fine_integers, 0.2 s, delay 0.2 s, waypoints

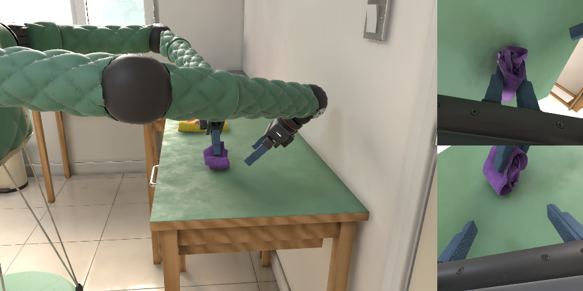R 841 -106 835, -63 22 -74, 33 94 0, 106. L 741 -60 819, 2 -61 -79, 4 -79 61, 18. Base. Camera 671 -1067 1220, 7 93 -35, 100 -8 0
84105,-10581,83477,-4079,-23774,-1502,10617,74148,-5987,81938,24867,554,97,1848,0,0,0

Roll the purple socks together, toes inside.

84101,-10613,83482,-4270,-23758,-1580,10617,74289,-7684,81816,27708,602,118,1758,1,5,5
